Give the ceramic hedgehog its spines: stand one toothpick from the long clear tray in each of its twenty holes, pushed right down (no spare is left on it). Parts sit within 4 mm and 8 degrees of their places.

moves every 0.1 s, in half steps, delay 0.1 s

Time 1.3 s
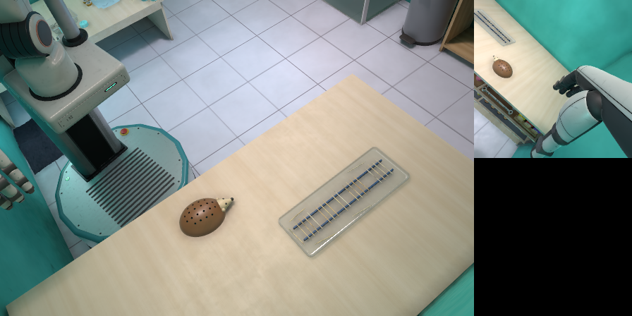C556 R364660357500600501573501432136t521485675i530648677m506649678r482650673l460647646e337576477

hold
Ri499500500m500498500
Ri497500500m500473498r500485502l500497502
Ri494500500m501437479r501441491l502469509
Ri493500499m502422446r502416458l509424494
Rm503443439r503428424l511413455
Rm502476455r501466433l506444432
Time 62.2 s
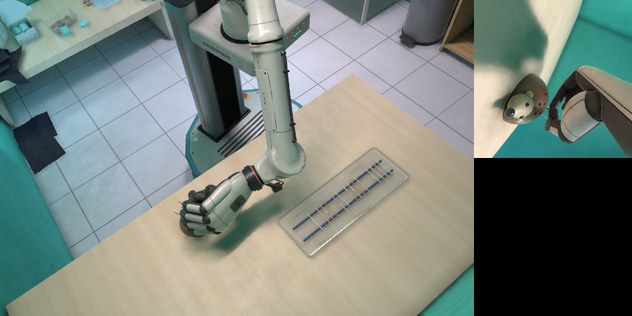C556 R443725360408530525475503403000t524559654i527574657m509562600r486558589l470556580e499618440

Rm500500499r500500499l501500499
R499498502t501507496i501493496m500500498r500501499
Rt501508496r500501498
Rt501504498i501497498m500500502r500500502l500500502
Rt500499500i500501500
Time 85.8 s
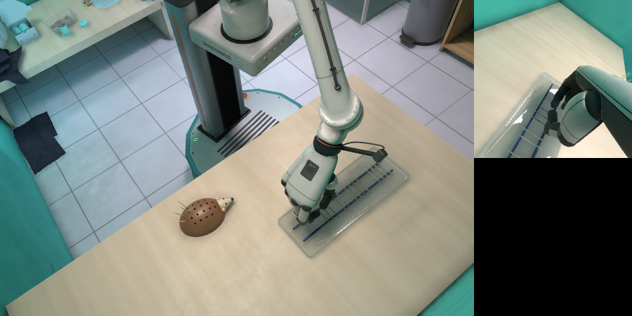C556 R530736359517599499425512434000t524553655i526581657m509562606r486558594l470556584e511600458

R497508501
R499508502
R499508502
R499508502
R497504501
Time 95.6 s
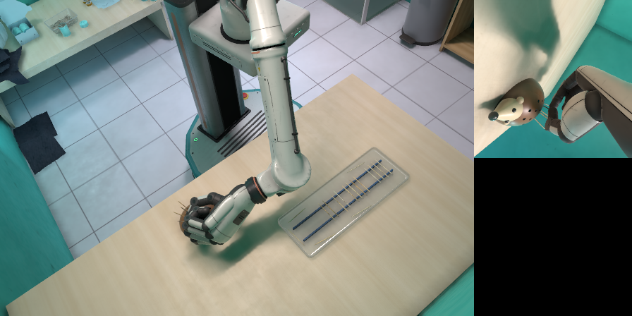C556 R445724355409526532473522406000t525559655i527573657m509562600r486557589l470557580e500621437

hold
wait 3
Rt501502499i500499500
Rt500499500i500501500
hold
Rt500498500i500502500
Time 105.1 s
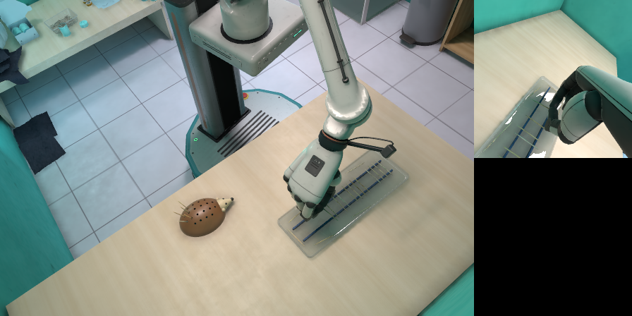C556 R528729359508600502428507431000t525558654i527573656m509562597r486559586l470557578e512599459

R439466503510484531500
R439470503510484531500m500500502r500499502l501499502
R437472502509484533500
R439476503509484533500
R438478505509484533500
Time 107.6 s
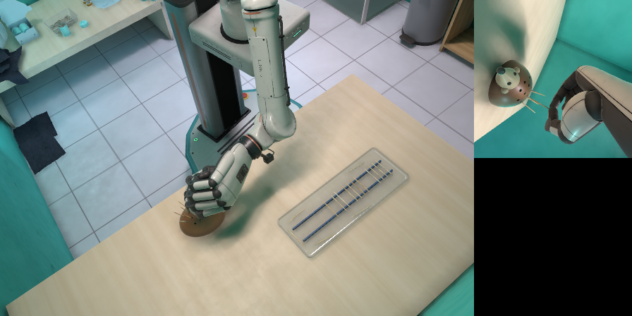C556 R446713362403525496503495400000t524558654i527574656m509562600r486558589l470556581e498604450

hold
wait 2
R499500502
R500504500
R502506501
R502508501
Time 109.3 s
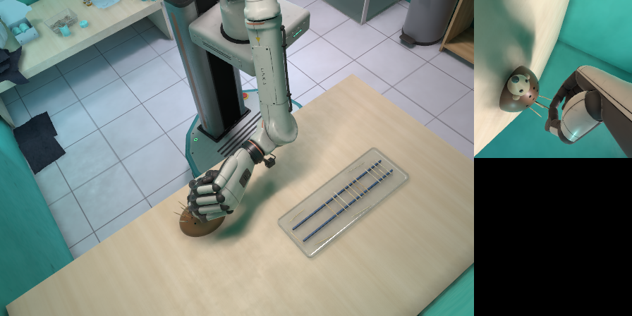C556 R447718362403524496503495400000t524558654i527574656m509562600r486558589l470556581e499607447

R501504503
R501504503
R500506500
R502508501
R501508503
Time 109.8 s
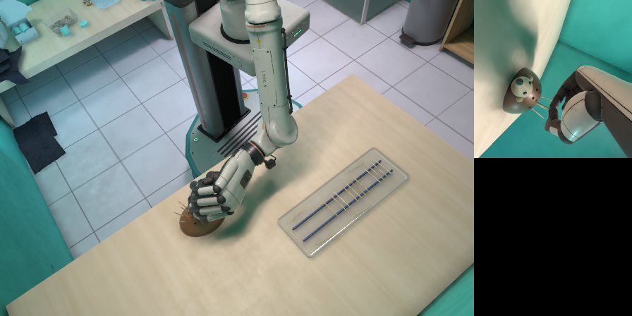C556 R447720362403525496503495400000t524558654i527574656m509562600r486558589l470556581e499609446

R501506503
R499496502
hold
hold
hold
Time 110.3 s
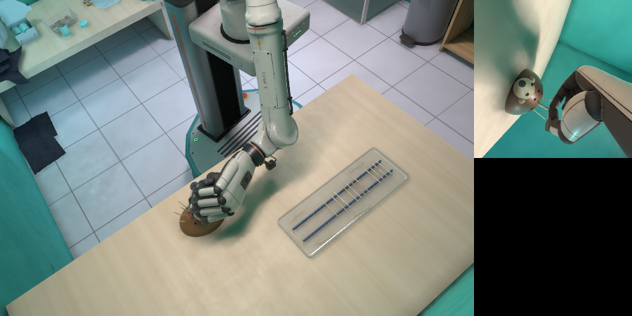C556 R447720362403525495503495400000t524558654i527574656m509562600r486558589l470556581e499609446

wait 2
R499500502
R501504503
R501506503
R502508501
R499498502t501503499
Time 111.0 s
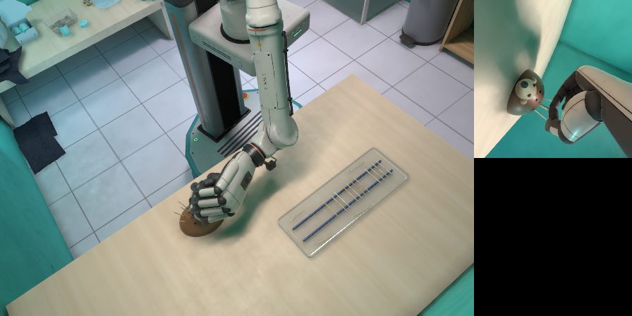C556 R447721362403525496503495400000t524558654i527574656m509562600r486558589l470556581e499610445

hold
hold
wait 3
Rt500502499i500499500
Rt500501500
Rt500499500i500501500
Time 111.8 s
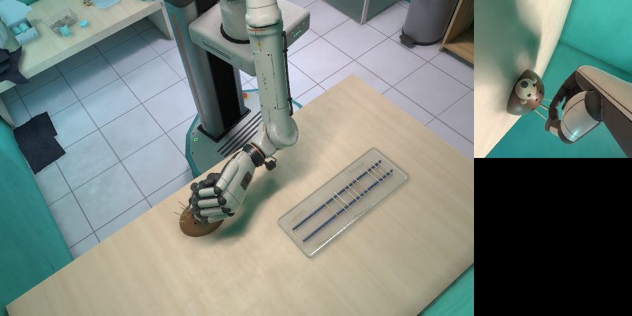C556 R447721362403525495503495400000t524559654i527574656m509562600r486558589l470556581e499610445

Rt500498500i500502500
Rt500497500i500503500
Rt500495500i499505500m500500501r500500501l500500501
Ri499505500m500500503r500500503l500500502
Rl500500503
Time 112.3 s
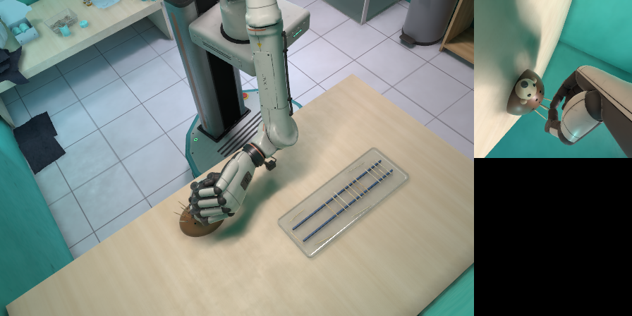C556 R447721362403525496503495400000t524556655i527577656m509562600r486558589l470556581e499610445

Rm499500503r500500503
Rm499500503
Rl500500501
Rr500499501
R499496502
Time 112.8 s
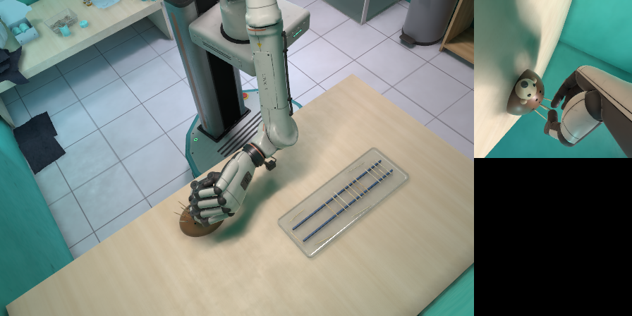C556 R447721362403525496503495400000t524553654i526581656m509562605r486558593l469556584e499610445

R499490502
R499484502l501500500
R498478504
R496474505
R496470505i501500500
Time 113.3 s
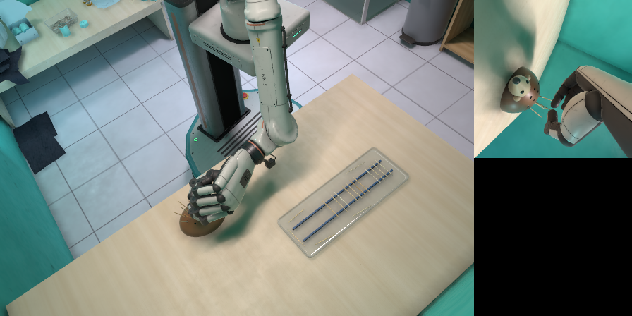C556 R447718362403524495504495400000t524553654i526581656m509562605r486557594l470556584e499608447

R504470502498502495500
R526470501496508485500
R547474502493514477500
R561482502491516472500i499500500
R564492501490516469500
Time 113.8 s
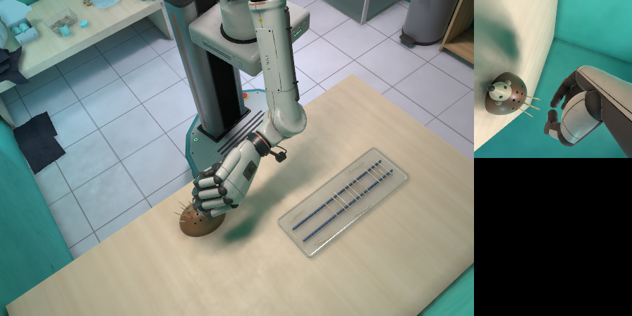C556 R454712363407536501496491400000t524553654i527581656m509562605r486557594l470556584e500601453

R562498500490516469500
R564500501490516469500
R564500499490516469500
R560502499490516469500
R561506502490516469500
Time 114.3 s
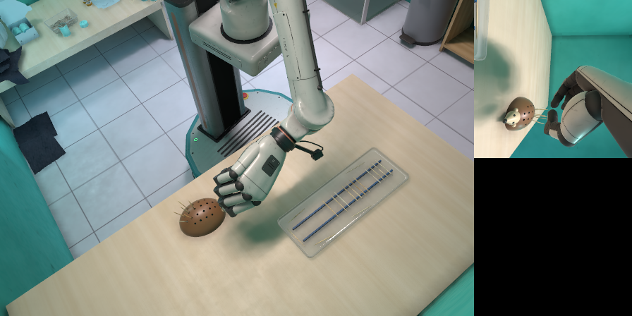C556 R472713363422562509478485404000t524553654i526581656m509562605r486557594l470556584e505598458

R559506501492516470500
R562508500491516467500
R559508501491516467500
R561508502490516469500
R560510503490518469500
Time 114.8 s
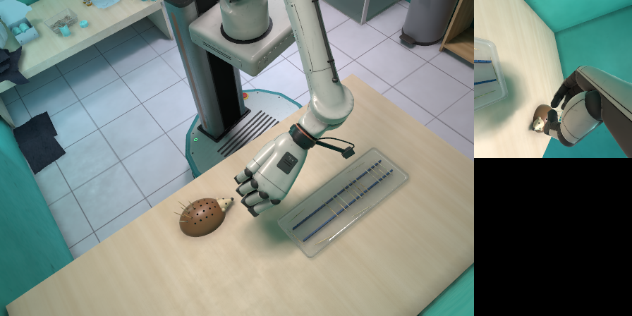C556 R490717363444582513459486410000t524553654i526581656m509562605r486557594l470556584e508598460

R560512503491516467500
R558512503491516467500
R560512503490516469500
R560516503490516469500
R558518503491516467500
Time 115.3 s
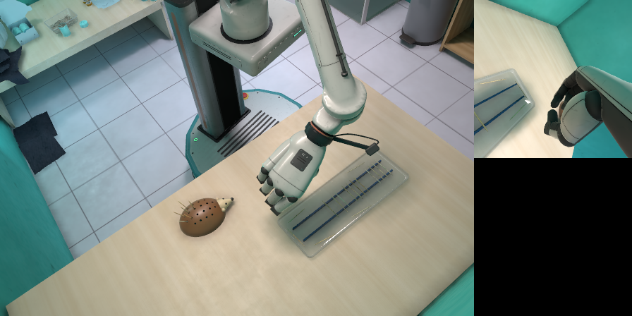C556 R508722363471595511442492419000t524553654i526581656m509562605r486557594l470556584e510597461

R558520503491516467500
R557520504490516469500m499500500
R559524505490516469500i501500500
R559528505491516467500
R553530504492514470500
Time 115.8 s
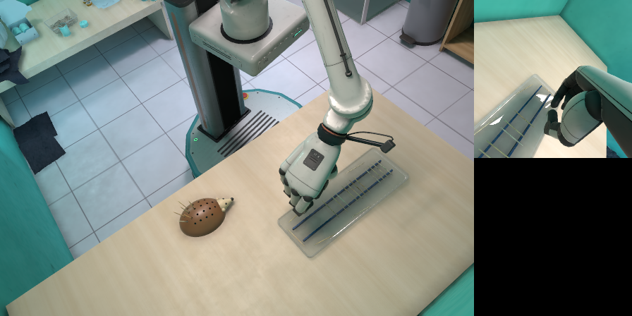C556 R526729363501600504430503429000t524553654i527581657m508562605r486557594l470556584e512598461

R540532503493510477500
R527530504496508485500
R512518503497504492500
hold
hold
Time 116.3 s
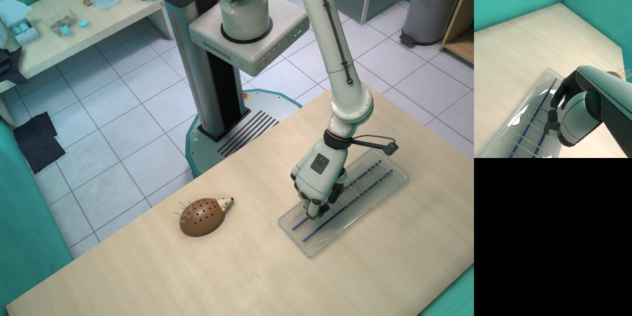C556 R536736363516599498425511434000t524553654i527581657m508562605r486557594l470556584e514600460

Ri499500500m501500500
R498500504
R498508504
R497514503
R496516505
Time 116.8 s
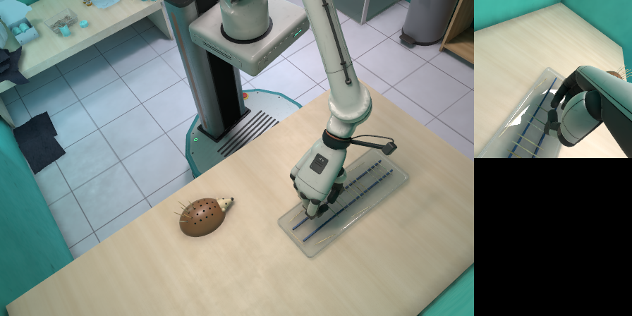C556 R535737363516599498425511434000t524553654i526581657m509562605r486557594l470556584e514600459

R496512505
R498510504
R499506502
R500502500
R500502500t500504500i500496500
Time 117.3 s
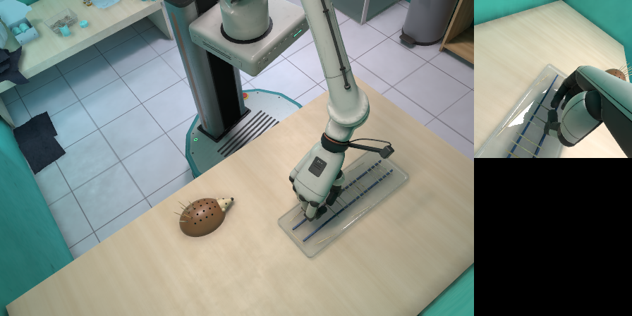C556 R535740364516599498425511434000t524553654i526581657m509562605r486557594l470556584e514601458

R499502502t500505500i500495500
Ri500495500
Rt500504500i500495500
Rt501502498i501497498r500500499
Rm500500498r500501498l500500498
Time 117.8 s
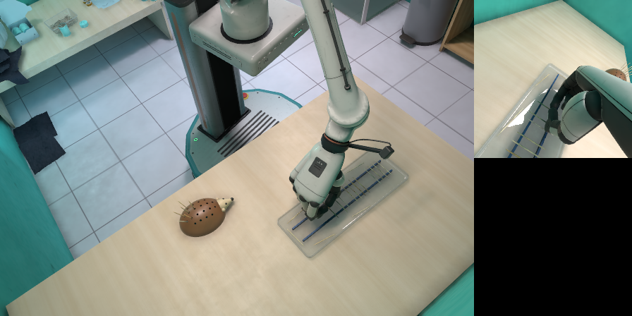C556 R535741364516599498426511434000t524558655i526576657m509561605r486557594l470556584e514601458

Rt501503499i501496498m500500497r500501497
Rt500502500i500498500m500500496r500500496l500500496
R499496502m500500496r500500496
R499494502t500503499i500498499r500501497l501501498
R500488500
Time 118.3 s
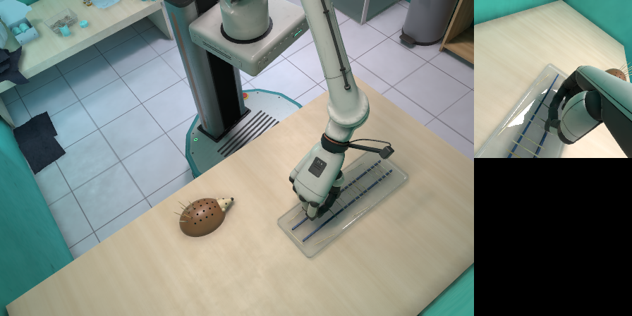C556 R535741364516599498425511434000t525558654i527574656m509562600r486557589l470556580e514601458

R502480496r500501500
R505476494m500500501l500500501
R509476491i500497499
R509478491t500504498i500497498
Ri501496498m500500499
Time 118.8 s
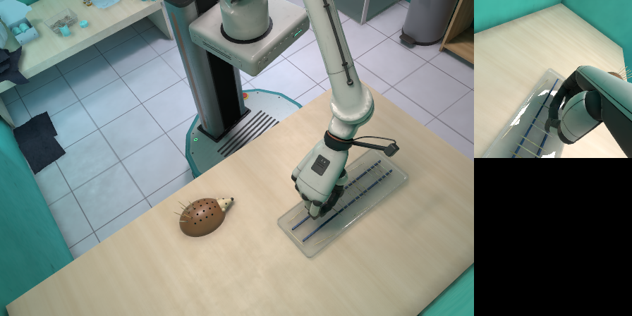C556 R536736362516599498425511434000t525559654i527574656m509562600r486558589l470557581e514600459

Rt501505498l500500499
Rt501506497i501495497r499500499
Rt500504498i500496498
R492490498504498502500t500503499i500497499l501500500
R475472493509494509500m500500501r500500501
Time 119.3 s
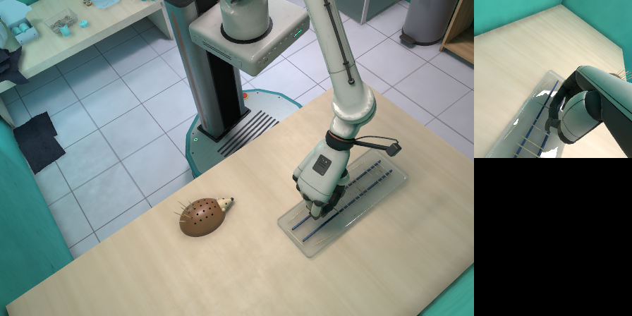C556 R537735361516599499426511434000t524559654i527575656m509562599r486558588l469557580e514600459

R455458488517490516500t501504498i501496498
R441458484520486523500t501505498
R436466482524484524500t501505497i501495497m500501499r500500499
R436472482526484525500t501506497i501494497l500500499
R438476482523486526500t500503498i500497498
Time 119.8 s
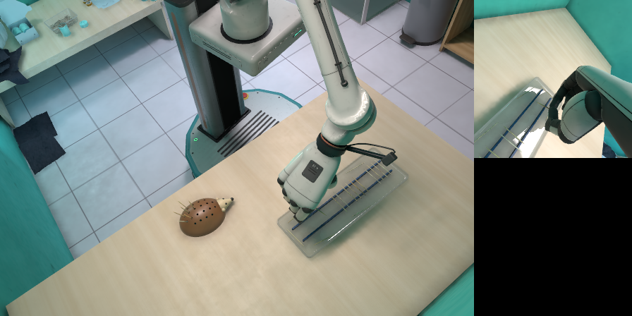C556 R522725358498599517431511428000t525559654i527574657m509562599r486558588l470557580e511601457

R438476482523486526500m500500501r500500501l501500500
R437480484523484526500
R435482483523484526500t501504498i501496498l501500501
R437484484523484526500t501505498i501495498
R437484484525484527500i501495497m499500500r500500499
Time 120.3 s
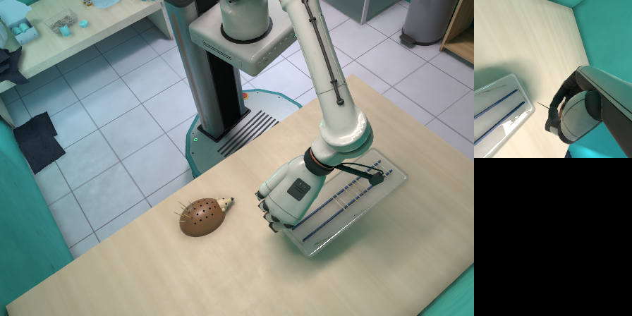C556 R504719354473589536439513422000t524559654i527575657m509562599r486558589l470557580e509608449

R438486487524484529500t501506497m499500499l500500499
R438488487522486528500t500503498i500496498
R438488487523486526500m500500501
R437490489523484526500r500500501l501500501
R437492489523484526500t501504498i501496498m500500501
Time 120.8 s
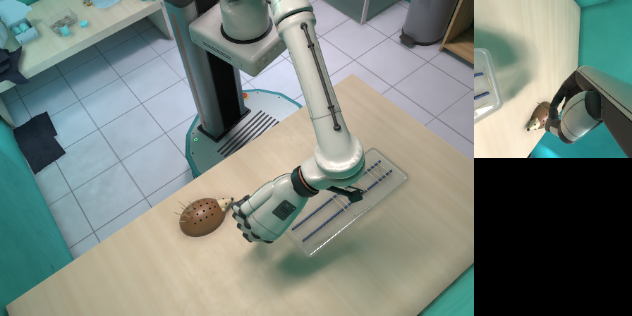C556 R485715351447569549447519417000t524559654i527574657m509562599r486558588l469557579e508619441

R436494491523484526500t501505498l501500500
R438494491523484526500t501506497i501495497m500500499r500500499
R438496491523484526500t501505498l500500499
R437498493523484526500t500503498i500497498
R437502493523484526500m500500501r500500501l500500501
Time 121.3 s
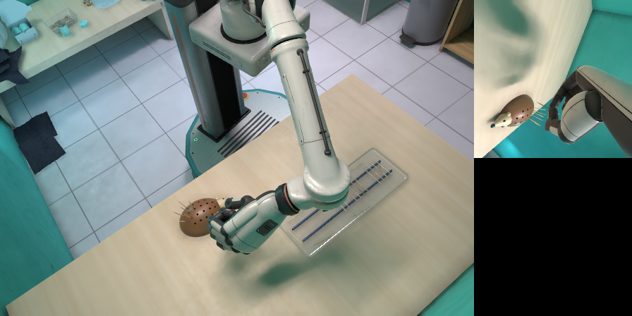C556 R467713348427543553454526415000t524559655i527574657m509562599r486558588l470557580e506628435

R436504495523484526500
R437508498523484526500t501504498i501496498
R442516502521484525500t501505498i501495498l501500500
R455528508519486522500i501495497m500500499r500500499l501500499
R469530510513490515500t501504498i501496498
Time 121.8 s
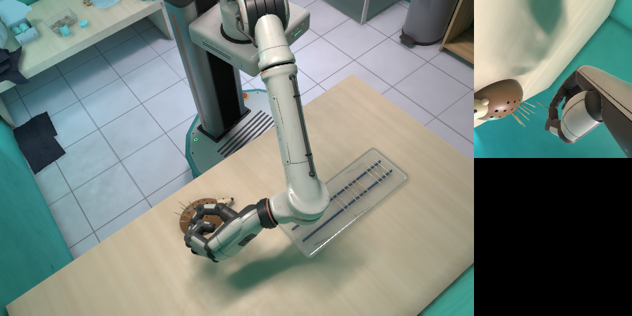C556 R450714346413513548459535416000t524559655i527574657m509562600r486558589l470557581e503636431

R486516507m500501500
Rm500500501r499500501
R501498503500500500500t500504498l500500501
hold
hold
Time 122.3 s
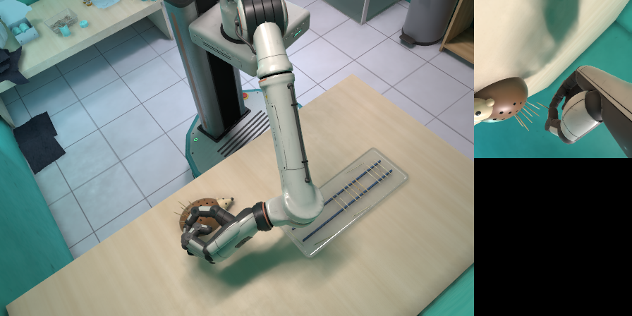C556 R447717347411507546460537416000t525559655i527574657m509562600r486558589l470556580e502639430

R500498504
R501502507
R501506507
R501506507498500499500
R501506507
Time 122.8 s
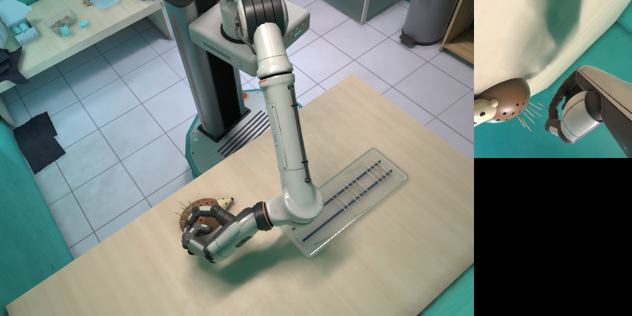C556 R447718348411507546460537416000t524559655i527574657m509562600r486558589l469556581e502639430

R501506507
R501506507
R501506507498500499500
R501506507
R502504505
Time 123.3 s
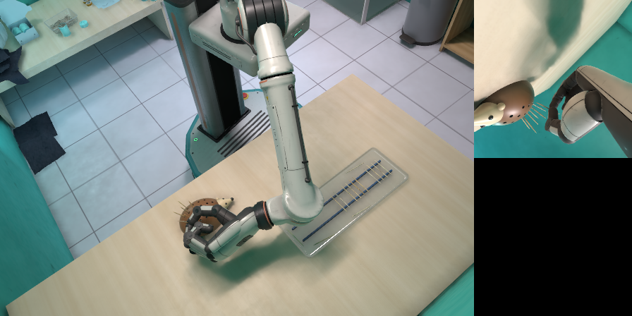C556 R447721349411508546460536416000t524559655i527574657m509562600r486558589l469556581e502639430

R500502504
R500502504
R500502504
R500502504
R499498502
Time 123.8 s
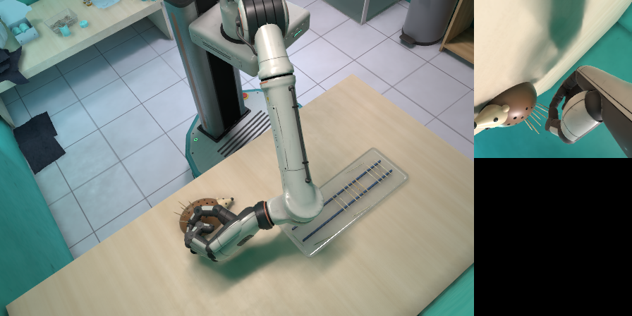C556 R447722350411508546460536416000t524559655i527574657m509562600r486558589l469556581e502639430

R499496502
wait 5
R501498503
R500498504
R500500504
hold
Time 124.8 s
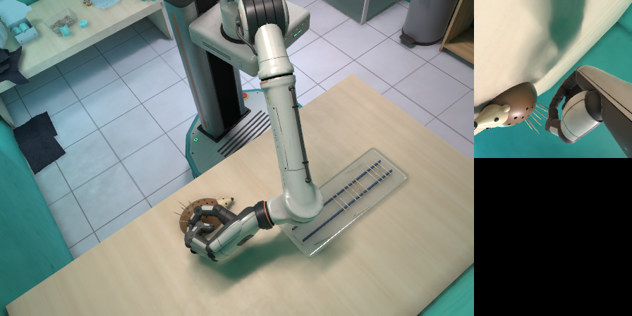C556 R447722350411508546460536416000t524559655i527574657m509562600r486558589l469556581e502639430

R500502504
R499504506
R501504507
R502504505
R500504504
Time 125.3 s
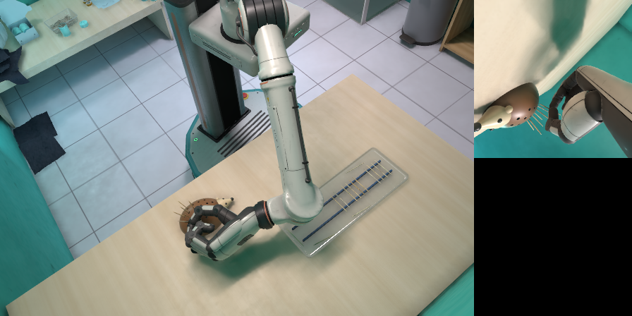C556 R448723350411508546460536416000t524559655i527574657m509562600r486558589l469556581e502639430

hold
hold
R501496503
R500490500
R497482497
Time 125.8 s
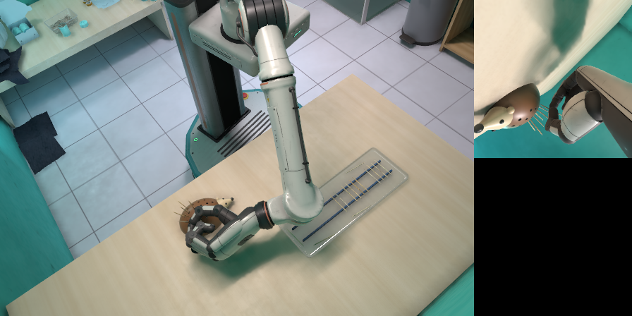C556 R448724350411508546460536416000t524559655i527574657m509562600r486558589l469556581e502639430

R496478494
R496476494
R495468491
R494458489
R495454487
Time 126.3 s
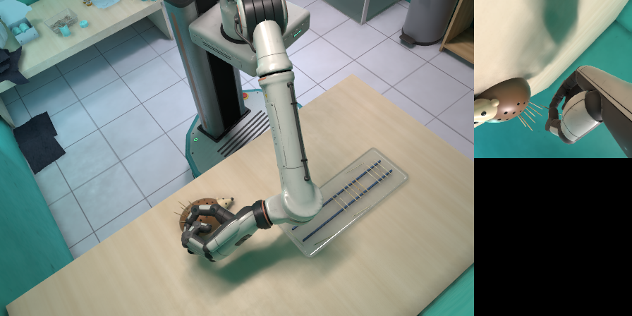C556 R446717348411509546460536416000t524559655i527574657m509562600r486558589l469556581e502637431

R495456487
R497472492
hold
hold
R500498504499500502500
